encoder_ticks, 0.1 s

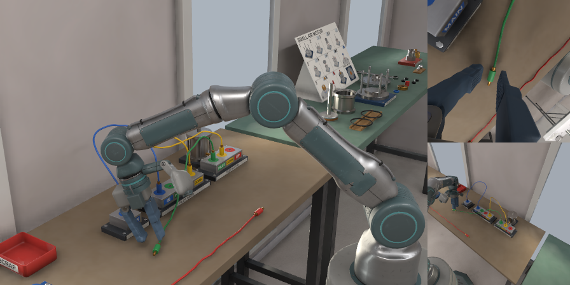R joints -9 41 75 1 84 -86, 592 96 895, -33 -4 -94, -94 -9 34, 32. Torso joints 46. Camera 169 1268 1664, 21 -90 -39, -97 -23 0
1942,2509,2897,2058,3008,1064,32,46

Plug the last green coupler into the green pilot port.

1941,2511,2898,2058,3004,1065,32,46
